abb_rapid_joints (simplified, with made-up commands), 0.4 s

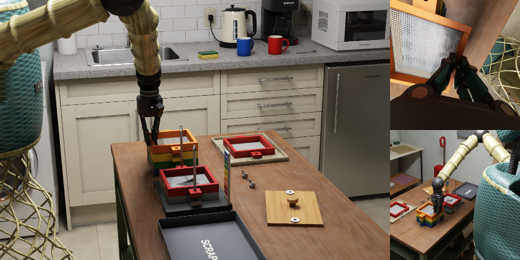R joints 115 10 55 119 101 53 -12, 531 106 108, -1 -1 -100, -94 -33 1, 10. Torso joints 681. Base. Camera 900 -1758 771, -11 94 -32, 99 11 -2
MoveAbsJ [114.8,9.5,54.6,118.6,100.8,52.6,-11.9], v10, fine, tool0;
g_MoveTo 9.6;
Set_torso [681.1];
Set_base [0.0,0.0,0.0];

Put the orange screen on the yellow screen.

MoveAbsJ [114.6,9.4,54.3,118.6,100.2,52.3,-11.6], v20, fine, tool0;
g_MoveTo 29.8;
